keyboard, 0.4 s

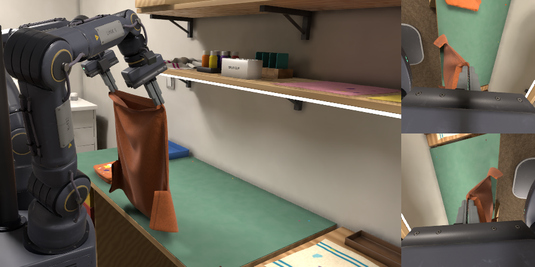R -113 163 1012, 37 89 27, -72 46 -52, 2. L -300 163 1265, 38 89 27, 72 -46 52, 2. Base. Camera 615, 1 24 97, 100 -4 0

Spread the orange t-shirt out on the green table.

R> a9 r34 s9 i1 l2 x2 L> a9 r35 s10 i1 l1 x2
